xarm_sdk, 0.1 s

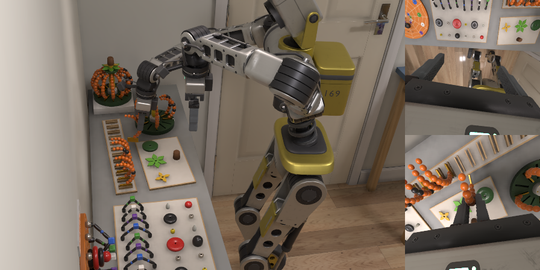R 504 -109 123, 15 5 -99, -1 -100 -6, 14. L 336 225 408, 0 0 -100, 0 -100 0, 110. Base. Camera 373 1330 1160, -5 -80 -60, -100 2 5
right.set_servo_cartesian([504.3, -109.3, 122.6, -176.7, -8.3, -1.1])
right.set_gripper_position(110)
left.set_servo_cartesian([336.1, 224.6, 407.8, 180.0, 0.0, 0.1])
left.set_gripper_position(850)
base.move(0.0, 0.0, 0.0)

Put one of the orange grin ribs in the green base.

right.set_servo_cartesian([448.1, -132.0, 119.6, -178.1, -8.0, -18.4])
right.set_gripper_position(2)
left.set_servo_cartesian([336.0, 224.5, 407.8, 180.0, -0.1, 0.1])
